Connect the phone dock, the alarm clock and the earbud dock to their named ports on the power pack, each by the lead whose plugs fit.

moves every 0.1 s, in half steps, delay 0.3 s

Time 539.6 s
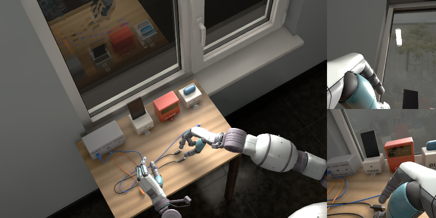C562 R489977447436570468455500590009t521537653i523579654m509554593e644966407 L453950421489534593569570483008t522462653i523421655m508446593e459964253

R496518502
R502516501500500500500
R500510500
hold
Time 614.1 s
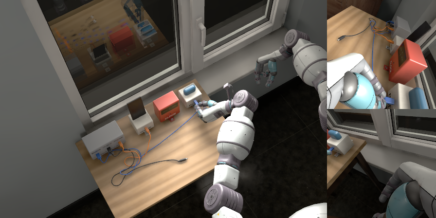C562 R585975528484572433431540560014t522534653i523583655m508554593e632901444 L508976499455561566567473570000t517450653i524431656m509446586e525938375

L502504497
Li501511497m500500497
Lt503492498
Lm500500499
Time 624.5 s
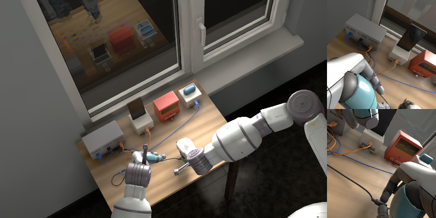C562 R490983442497600503469496595000t524544633i527570635m509555582e601883442 L464949429565565538575448460009t521463653i524421654m509446593e435934286

R506490538522484520500 L536536561512504501500e527530540
R507492539522484520500 L534538560512502501500e530532539
R506490541524484521500 L533536559512502501500e531530538
R506488541524482521500 L532534556512502501500e530526536
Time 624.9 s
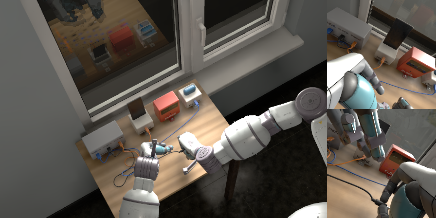C562 R490979452482597518460476588000t524544633i527570635m509555582e611882445 L472958444566562542574453452009t521463653i524421654m509446593e442942297

R506490541524482521500 L530532552510502500500
R508490542524484521500e544526502 L523522539507502501500
R508490542524484521500 L516514525506502502500
R506490541522484520500 L506506512
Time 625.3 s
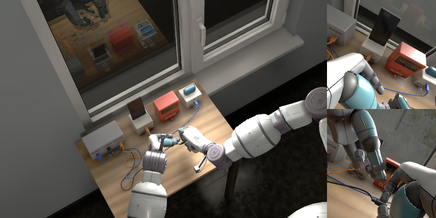C562 R491976461465588532454455576000t524544633i527570635m509555582e621886446 L479965456567559545573457447009t521463653i524421654m509446593e448948305

R506494535519486518500
R505494527514488514500
R504498518510492510500e514516498
hold
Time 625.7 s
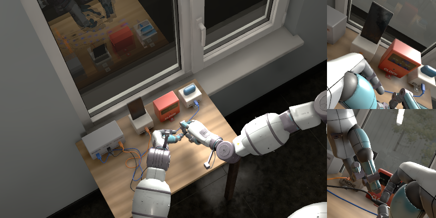C562 R492973470450577540453437562000t524544633i527570635m509555582e630892446 L481967460567559545573459445009t521463653i524421654m509446593e450949308

hold
R500500500502500501500
hold
hold
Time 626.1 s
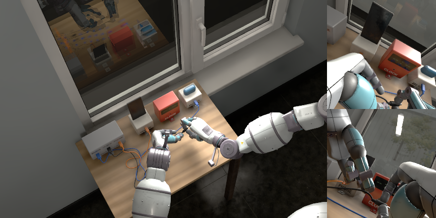C562 R492973472445573542454432557000t524544633i527570635m509555582e632894445 L481967460567559546573459445009t521463653i524421654m509446593e450950308

L506506502501498498500
L509510505
L515516510501498498500
L517518511501498498500
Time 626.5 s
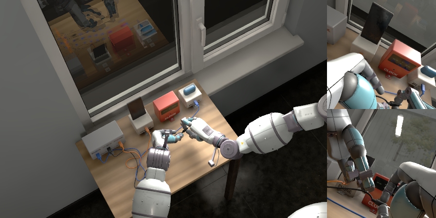C562 R492973472445572542454432557000t524544633i527570635m509555582e632894445 L481967460567559546573459446009t521463653i524421654m509446593e450949308

L517516508
L511510506
hold
hold
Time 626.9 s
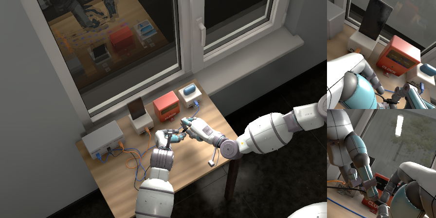C562 R492973472445572542454432557000t524544633i527570635m509555582e632894445 L485970462567557547573459446009t521463653i524421654m509446593e453952309

hold
Lt500498500
L502502501t500496500i500503500
Lt500496500
Lt500496500i500503500
Lt500496500i500503500
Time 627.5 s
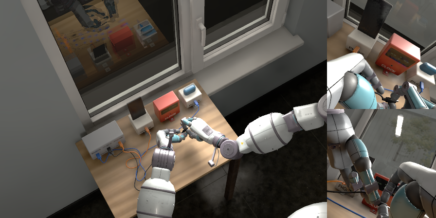C562 R492973472445572542454432557000t524544633i527570635m509555582e632894445 L486971462567557547574459446008t521462653i524421654m509446593e454953309

Lt500496500i500503500
Lt500496500i500503500
Lt500496500i500504500
Lt500496500
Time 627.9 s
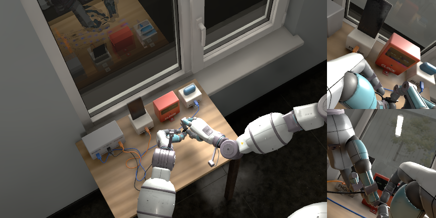C562 R492973472445572542454432557000t524544633i527570635m509555582e632894445 L486971462567557547574459446001t521457653i524425655m509446593e454953309

Lt500496500i501504500
Rt500502499m500500499 Lt500501500i501504500
R500498500t500501500i500499500 Li501505500
Rt500499500i500501500m500500501 L500498500i500505500
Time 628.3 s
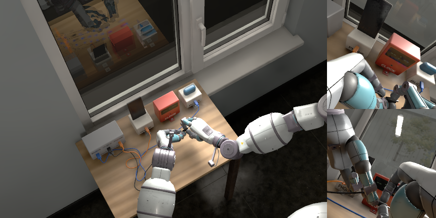C562 R492973472445572542454432557000t524544633i527570635m509555582e632894445 L486971462567557547574459446000t521453653i524429655m509446593e454953309

R500494500m500500501 L500494500i500505500
R500492500i500501500 L500492500t500498499
R500490500t501499500i500501500 L502492501t500492498i501507498m500500499
R501490498t500497500i499503500 L500492500t501486496i502512495m500501496
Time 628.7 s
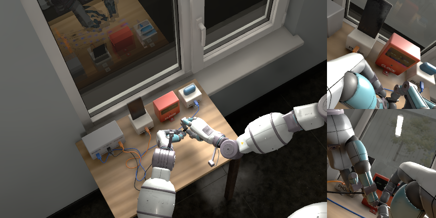C562 R492973472445572542454432557000t524544633i527570635m509555581e632894445 L486971462567557547574459446000t521455654i525432655m509446593e454953309

R508482493t500493500i499508500m500500503 L500492500t502482494i503516493
R517474488t500490501i499511500m500499506e519478502 L500494500m500500496
R526464483t500493500m499500507e529470502 L501494498i503517494m500500496
R532460479t500497500m499500507e537470501 Lm500500496
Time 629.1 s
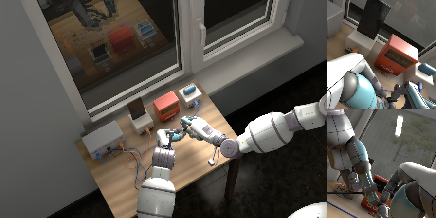C562 R492970472445572542454432557002t524541633i527573635m509555582e633893445 L486969462567557547574459446000t522453653i525433655m509446591e453952310

R539470490504500498500e541478499 L502498501499494502500m500500496
R545482510507498498500m500500503e545484498 L502500504500486503500m500500496
R553502537511496496500e552494495 L503504505502476507500m500500496
R560516560514496496500e555504492 L503508505501468508500m500500496
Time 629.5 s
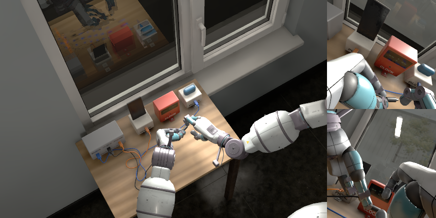C562 R497964468445572542454432557014t524534633i526582635m508554589e638888446 L486968462567557547574459446000t522452653i525433655m509446586e453952310

R564524571517496495500m500500501e553508491 L504506508501464511500m500499497
R565526572518496496500e549510490 L504506511501462511500m500499498
R564528571519496495500e546512490 L505508509503462510500m500498498
R563526572519496495500e544514489 L505506509503462510500
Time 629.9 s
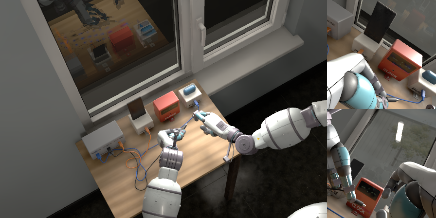C562 R509963476446570547451429550014t524534633i526583635m508554592e649887445 L486969463556560558583462459000t522453653i525433655m509446581e457955311

R563528572517496495500e551534484 L504508508501462511500
R564524574517496495500 L504506511501462511500
R564528571517496495500 L506510512501462511500e548514543
R558524566518496496500 L506510512501462511500e548510546
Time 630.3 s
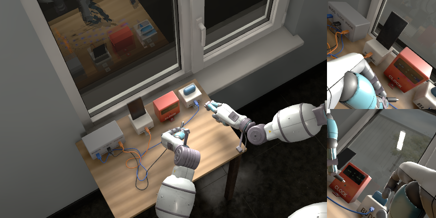C562 R523969491447565555447425538014t524534633i526583635m508554593e659889443 L485971466534562571593469483000t522453653i525433655m509444579e465961316

R543520549512496497500 L504508511501462511500e550508550
R530514534507498498500 L504510511501462511500e553506552
R515504517504500498500 L504508514501462511500e556502555
R506502505 L504508514501462511500e558498556
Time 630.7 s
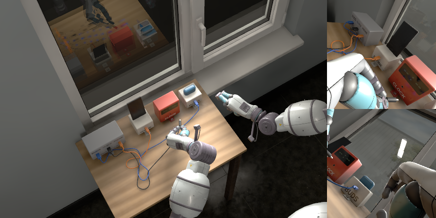C562 R536973507448559561443422526014t524534633i526583635m508554593e667895440 L485972468508563578597477509000t522453653i525433655m509444578e475964324

L506508515501462511500e557494557
L504510514501460511500e557488560
L503510515501462508500
L502508517501466508500
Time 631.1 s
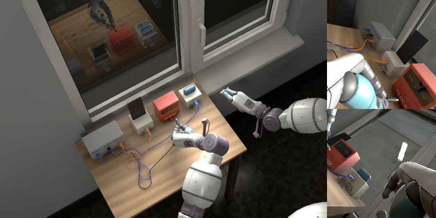C562 R541975511448558563441422523014t524534633i526583635m508554593e668896439 L485974471479561576591485538000t522453653i525433655m509444578e489965338

L498508519499474507500
L493508522499484504500
L489506520500492503500
L492504514
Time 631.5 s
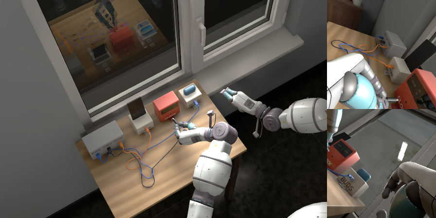C562 R541975511448558563441422523014t524534633i526583635m508554593e668896439 L484976474458558569581489558000t522452653i525433655m509444578e498963347

hold
L499500502
L500500500
hold
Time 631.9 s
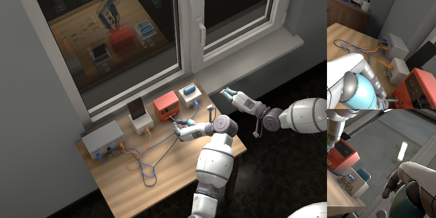C562 R541975511448558563441422523014t524534633i526583635m508554593e668896439 L482977478451557566576491564000t522452653i525433655m509444578e503960352

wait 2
L498500499502508501500
L497500498503516502500
L495502496505522504500e460514463
L495500496505524504500
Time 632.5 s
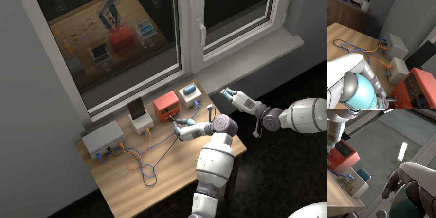C562 R541975511448558563441422523014t524534633i526583635m508554593e668896439 L482977478452557566577491563000t522452653i525433655m509444578e503959352

L496500499505520504500
L496500502504512501500
hold
hold
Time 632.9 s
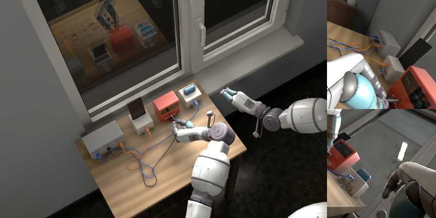C562 R541975511448558563441422523014t524534633i526583635m508554593e668896439 L482977478461554575586491551000t522452653i525433655m509444578e495962345

hold
hold
L502498501496496499500
L503498502492494497500
L502496507491492495500
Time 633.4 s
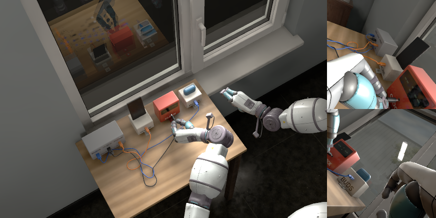C562 R541975511448558563441422523014t524534633i526583635m508554593e668896439 L482977478464553577588491547000t522452653i525433655m509444578e493963343

L498498506491492495500
L497496508
L497498508
L497500508
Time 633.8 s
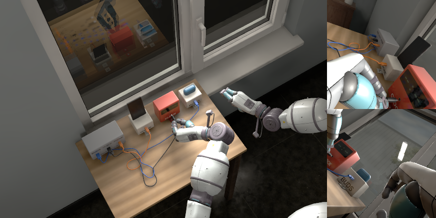C562 R541975511448558563441422523014t524534633i526583635m508554593e668896439 L482977478462557573586491551000t522452653i525433655m509444578e495962346

L496500505
hold
hold
L498502503
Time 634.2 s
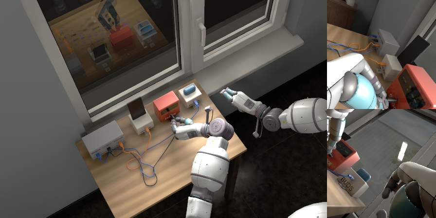C562 R541975511448558563441422523014t524534633i526583635m508554593e668895439 L481976480462559571585491553000t522452653i525433655m509444578e497960349

hold
hold
L496504502503502502500
L496506502508502503500
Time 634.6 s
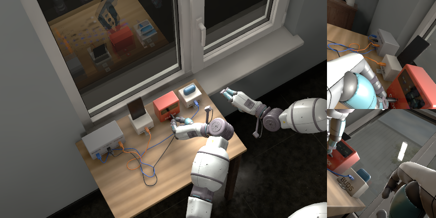C562 R541975511448558563441422523014t524534633i526583635m508554593e668896439 L481976480462559571585491553000t522452653i525433655m509444578e497960349

L495506506506502502500
L496504512503502502500
L494502513e495490509
L493502515
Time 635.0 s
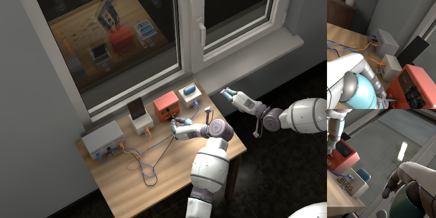C562 R541975511448558563441422523014t524534633i526583635m508554593e668896439 L481977480462556573585491552000t522452653i525433655m509444578e496961347

L492500514
L493502512
hold
hold
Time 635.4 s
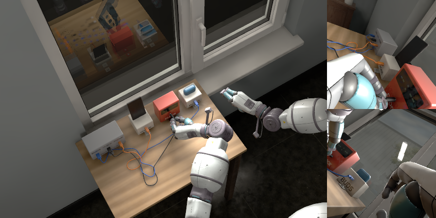C562 R541975511448558563441422523014t524534633i526583635m508554593e668896439 L480977482461555574585492551000t521452652i525433655m509444578e496960348

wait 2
L498502506t503489497i502514495
Lt503491498i502512496
L499504502t503492498i502510496
L500504497t503493499i502509497
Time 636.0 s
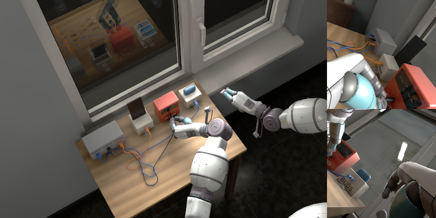C562 R541975511448558563441422523014t524534633i526583635m508554593e668896439 L480977482461556574585492551000t519451652i525433656m509444578e496960349

L500502497t503494498i501509497
Lt502496499i501507498m500500501
L501502498t502497499i500505498m500501503
Lm500501504
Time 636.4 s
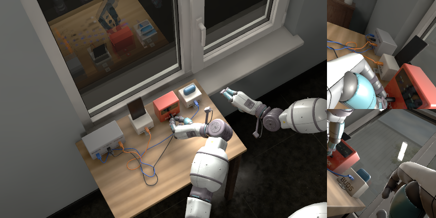C562 R541975511448558563441422523014t524534633i526583635m508554593e668896439 L480977482461555574586492551000t520452653i525432655m509444578e496960348

Lm500501504
L501500498i501505499m500501503
hold
R501498498t500497500i499502500 Lt502497499i501505499m500500502
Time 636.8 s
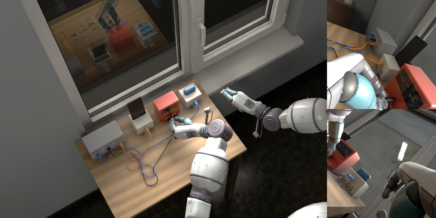C562 R541975511448558563441422523014t524534633i526583635m508554593e668896439 L480977482461555574586491551000t520452653i525432655m509445581e496960348

R511486496t500494500i499506500 Lt501504500i499497500m500500503
R525472491t500491501i499508500 L502500497t501515500i498484500m500500506
R541450484t500494500 L504498495t500521500i497480499m500500507
R555434479e570464476 L505492494t500518500i498480499m500500506
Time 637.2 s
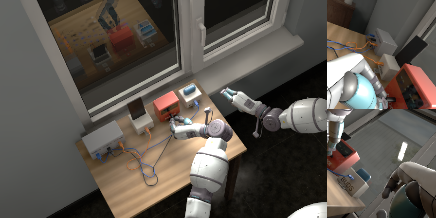C562 R541975511448558563441422523016t524533633i526584635m508554593e669895439 L480977481461555574586491551000t521453653i525433656m509446585e496960348

R560426479e578458470 L507480488
R557432479e576466466 L509468479i499495500
R544450484e559476470 L512456469
R527466488e536486480 L515446458
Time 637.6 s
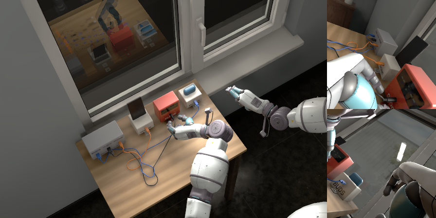C562 R550963508448558563441422523026t524526633i525591635m508554593e684888434 L481976480462555574586491551023t521473653i522412655m509446592e495961347

R511486496e513492493 L517442450
R503496500 L517442447
L512456456e483502486
R499500502502500501500 L508470471e488498493
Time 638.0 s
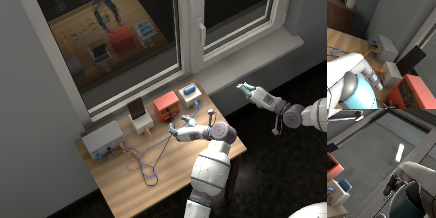C562 R558954504448558563441422523026t524526633i525591635m508554593e692884429 L484967474462555574586491551027t521475653i522409655m509446593e493961344

L506488487e495498496
hold
L499500502
hold
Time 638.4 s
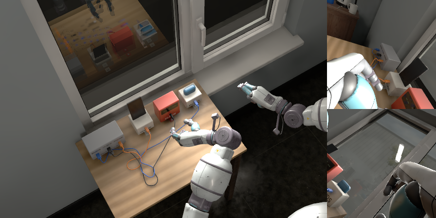C562 R559953504448558563442422523026t524526633i525591635m508554593e693884429 L486957464462555574586491551027t521475653i522409655m509446593e489962341

hold
hold
hold
hold
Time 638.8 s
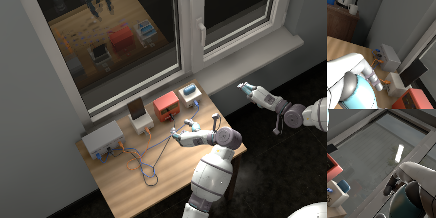C562 R559954504448557563442422523026t524526633i525591635m508554593e693884429 L487957464462555574586491551027t521475653i522409655m509446593e489962341

hold
hold
hold
hold
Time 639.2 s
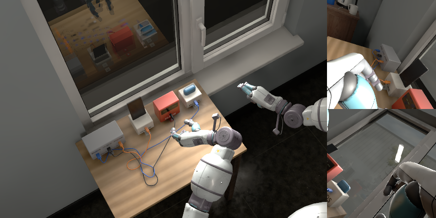C562 R559954504448557563442422523026t524526633i525591635m508554593e693884429 L487957464462555574586491551027t521475653i522409655m509446593e489962341

hold
hold
hold
hold
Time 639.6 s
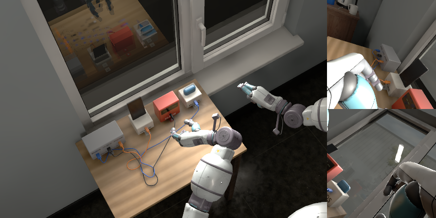C562 R559954504448557563442422523026t524526633i525591635m508554593e693884429 L487957464462555574586491551027t521475653i522409655m509446593e489962341

done
